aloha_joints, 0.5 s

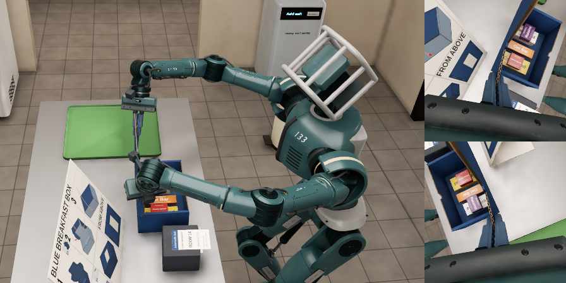R joints 96 31 -79 59 -72 85 -46, 612 -152 1044, 12 47 -87, 97 -23 1, 2. L joints 107 30 -101 56 -53 78 -55, 615 158 1046, 10 -48 -87, -98 -20 -1, 2. Torso joints 340. Base. Camera 671 1283 2171, -17 -76 -63, -98 16 7
[1.867, 0.528, -1.771, 0.986, -0.922, 1.360, -0.955, 0.02, 1.677, 0.538, -1.371, 1.036, -1.256, 1.484, -0.810, 0.02, 0.340, 0.000, 0.000, 0.000]

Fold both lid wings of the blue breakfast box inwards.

[2.027, 0.657, -1.927, 1.426, -1.120, 1.054, -0.171, 0.00, 1.748, 0.672, -1.487, 1.440, -1.441, 1.277, -0.039, 0.00, 0.341, 0.000, 0.000, 0.000]
